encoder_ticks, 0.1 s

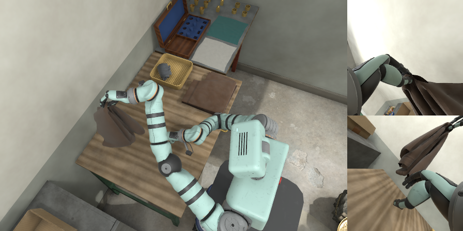R joints 50 22 -35 130 41 -115 82, 494 -30 1004, 46 12 -88, 85 23 47, 43, tips 12 11 104, 18 68 105, 3 67 105. L joints 116 9 -35 41 26 -115 96, 685 39 1325, 59 40 -71, -58 -40 -71, 0, tips 11 -30 105, 18 -41 105, 4 -44 107. Torso joints 215. Base. Camera 162 379 2148, 26 -43 -86, -89 -45 -5
2613,2302,1651,3531,2514,741,2975,43,12,11,104,18,68,105,3,67,105,3371,2149,1646,2512,2344,743,3137,0,11,-30,105,18,-41,105,4,-44,107,215,0,0,2048

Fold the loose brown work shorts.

2612,2303,1652,3532,2514,742,2975,44,13,11,104,18,68,105,3,67,105,3371,2150,1647,2513,2344,741,3137,0,17,-65,85,15,-19,92,4,-30,98,215,0,0,2048
